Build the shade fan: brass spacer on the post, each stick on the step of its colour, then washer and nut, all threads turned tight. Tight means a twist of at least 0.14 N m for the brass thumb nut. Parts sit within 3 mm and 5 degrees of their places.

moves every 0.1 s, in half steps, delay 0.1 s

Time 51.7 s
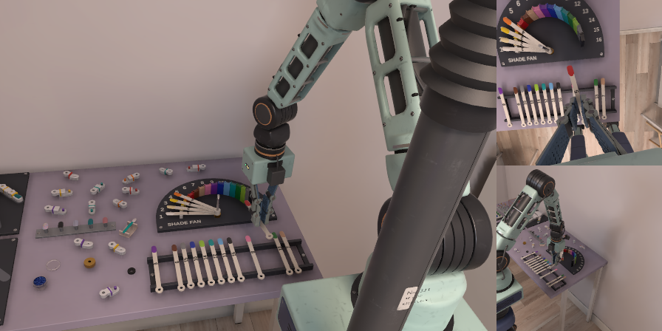C535 R518684463500600500587500550009e549542428

R409502585502452502500
R411500583502458502500
R415500579502466502500
R431502567502478502500
R450504546
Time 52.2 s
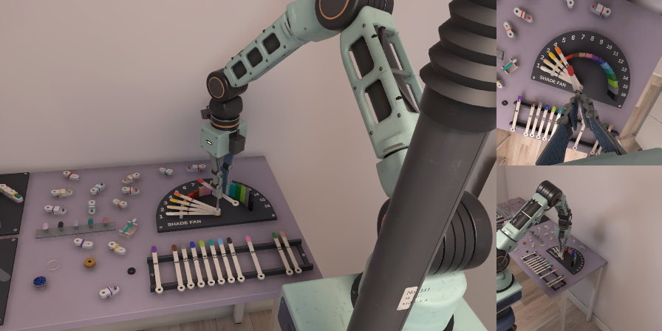C535 R494684485501600499562501579009e541559439

R466506530502498502500
R478508518
R488508512502500500500
R494506508
hold
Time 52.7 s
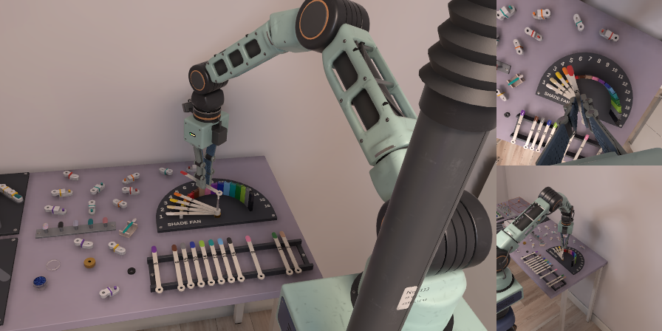C535 R487686491500600500560500580009e538565441

hold
hold
R500502500
R500506502
R500512502
R500512500
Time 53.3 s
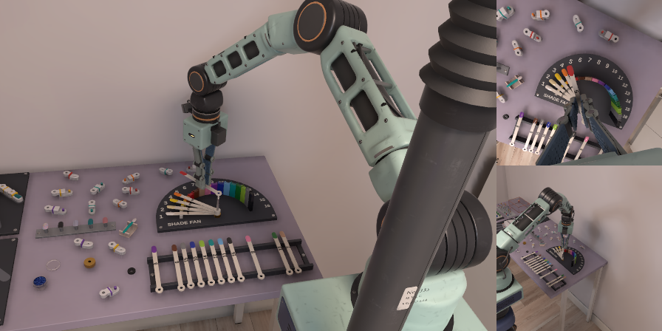C535 R487687492500600500560500580009e537566441

R500508500
hold
hold
R500528500
R500552500
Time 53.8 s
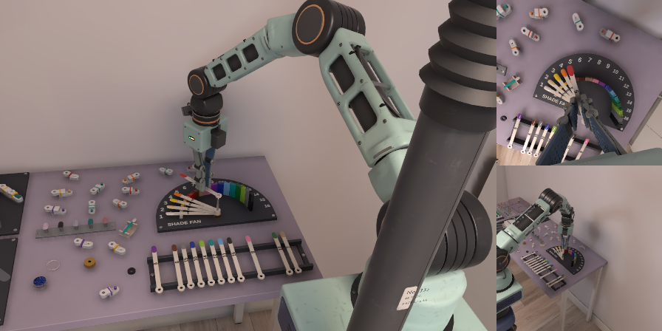C535 R487689492500600500560500580009e537569442

R498554500
R500538500
R500520500
hold
hold
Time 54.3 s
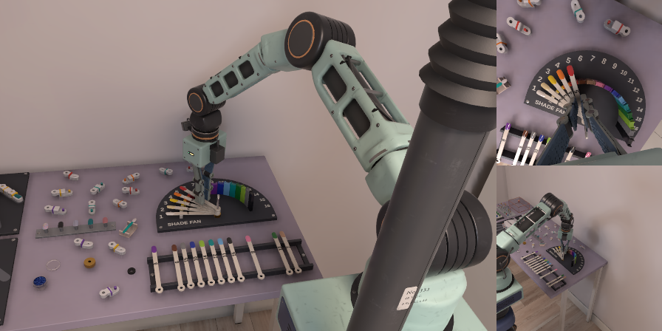C535 R487699492500600500560500580009e535574444

R500500500500500500510
R500500500500500500504
hold
hold
R500496498
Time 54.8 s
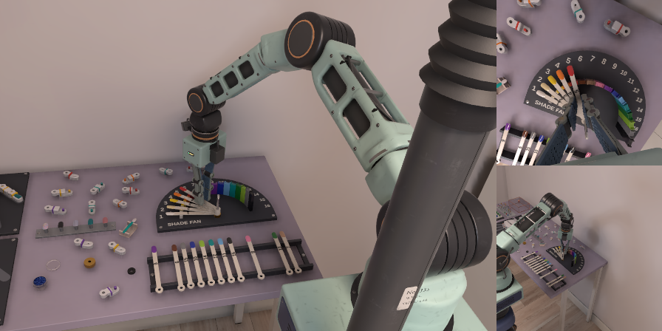C535 R487699492500600500560500580013e535574444

R500472496
R498448488500502500500
R494440466500510500500
R487446440500520500500
R481464410500534500500
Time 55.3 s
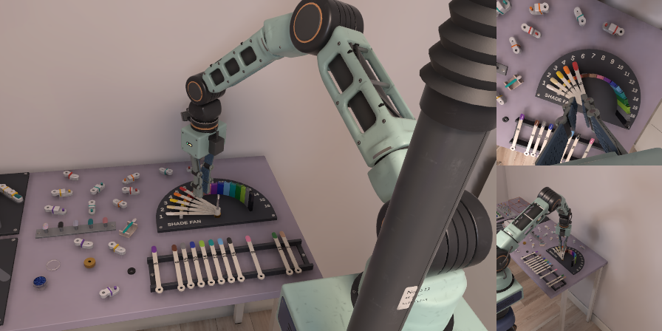C535 R485687485500600501566500575013e535562438

R475484386498548500500e474440448
R473496374498558498500e461448440
R475504372498562498500
R477518384500552500500
R479532400500538500500
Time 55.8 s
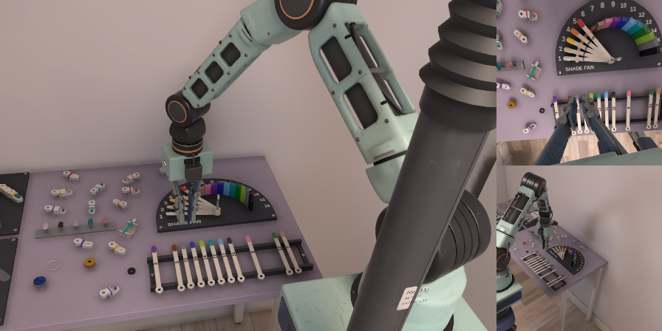C535 R479686455500600501592500538013e527550425

R485546430498522500500
R492554460498508500500
R498546480
R498530490
R498518494
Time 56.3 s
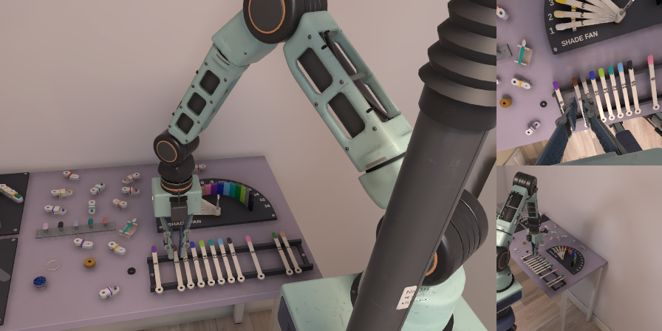C535 R476698441500600500597500525013e517552418

R498512498500500500500
hold
hold
hold
R502508496
R504514490
